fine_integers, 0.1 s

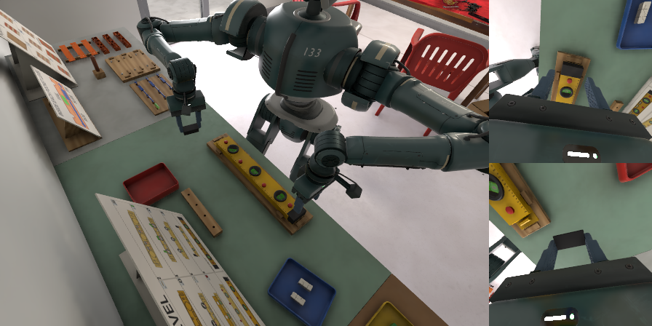R 327 -224 90, 1 1 -100, 87 -49 0, 51. L 358 237 110, 0 0 -100, 97 -25 0, 58. Base. Camera 763 296 707, -53 -35 -77, -59 80 5
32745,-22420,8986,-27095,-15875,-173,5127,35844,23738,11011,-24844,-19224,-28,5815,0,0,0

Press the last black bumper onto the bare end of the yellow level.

29504,-18031,8688,-25892,-17627,-75,4353,35833,23712,10963,-24843,-19225,-23,5815,-3,-8,-2
